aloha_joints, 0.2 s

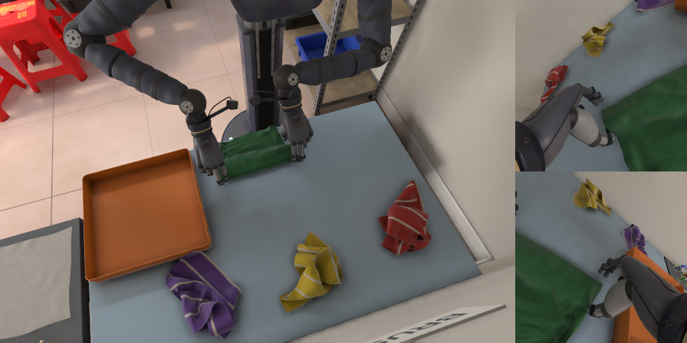R joints 0 65 -43 124 9 -52 67, 385 -279 40, 0 3 -100, 100 0 0, 68, tips 15 6 125, 24 88 125, 6 88 125, -10 40 66, -21 39 59. L joints 26 10 -77 106 -9 -95 82, 380 -51 38, 0 -4 -100, -100 -9 0, 68, tips 15 -6 124, 24 -89 126, 6 -88 125, -10 -40 66, -21 -39 59. Torso joints 766. Base. Camera 829 -262 847, -44 10 -89, 28 96 -3
[0.454, 0.178, -1.343, 1.846, -0.150, -1.655, 1.431, 0.70, 0.015, -0.006, 0.124, 0.024, -0.089, 0.126, 0.006, -0.088, 0.125, -0.010, -0.040, 0.066, -0.021, -0.039, 0.059, -0.003, 1.141, -0.748, 2.161, 0.165, -0.909, 1.177, 0.70, 0.015, 0.006, 0.125, 0.024, 0.088, 0.125, 0.006, 0.088, 0.125, -0.010, 0.040, 0.066, -0.021, 0.039, 0.059, 0.766, 0.000, 0.000, 0.000]

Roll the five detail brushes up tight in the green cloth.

[0.446, 0.178, -1.347, 1.824, -0.158, -1.634, 1.438, 0.71, 0.015, -0.005, 0.124, 0.024, -0.089, 0.126, 0.006, -0.088, 0.125, -0.010, -0.040, 0.066, -0.021, -0.039, 0.059, -0.006, 1.123, -0.754, 2.137, 0.150, -0.897, 1.172, 0.71, 0.015, 0.005, 0.125, 0.024, 0.089, 0.125, 0.006, 0.089, 0.125, -0.010, 0.040, 0.066, -0.021, 0.039, 0.060, 0.766, 0.000, 0.000, 0.000]
